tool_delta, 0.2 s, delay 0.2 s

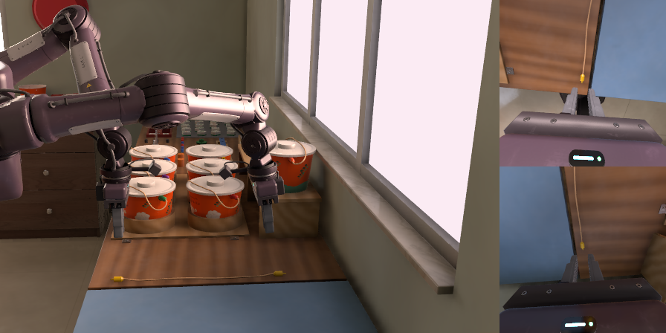R 54 510 1255, 13 99 2, -11 0 99, 20. L -293 511 1214, 0 100 0, 13 0 -99, 20. Base. Camera 644, 1 28 96, 100 -2 0

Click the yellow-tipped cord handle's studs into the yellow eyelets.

R489499576500499499500 L500499573499500502500 B500500500
